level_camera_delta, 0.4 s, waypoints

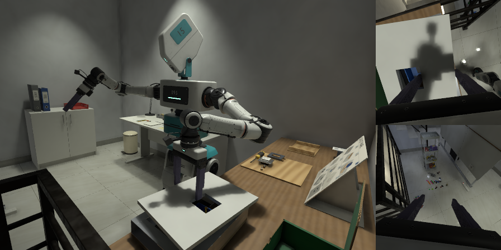R -683 178 1078, -61 76 -20, -32 0 95, 88. L 14 378 612, 0 100 0, -66 0 75, 107. Base. Camera 1296, 1 23 97, 100 -4 0

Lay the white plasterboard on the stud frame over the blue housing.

R500500501500500500500 L483510488498486500490 B500500500
